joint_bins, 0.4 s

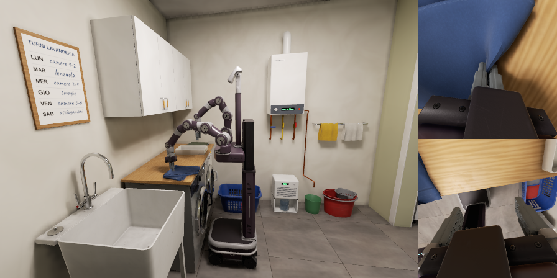R joints 7 -7 23 113 0 50 -8, 352 -228 1123, 1 0 -100, 1 -100 0, 94. L joints -12 56 14 70 -11 49 112, 523 125 901, -10 17 -98, 99 4 -9, 8. Torso joints 768. Base. Camera -65 1630 1484, 16 -97 -19, -99 -16 -3

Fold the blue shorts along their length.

128 127 128 129 128 128 128 255 127 108 133 145 125 121 132 13 128 128 128 128
